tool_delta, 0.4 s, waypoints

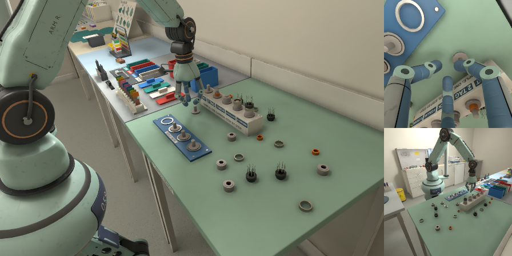R -57 432 854, 0 100 0, 72 0 70, 23, tips 0 -19 147, 17 10 146, -17 9 146. Base. Camera 497, -6 54 84, 99 11 0

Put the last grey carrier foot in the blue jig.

R507526509499500527499t500500500i500500500m500500500
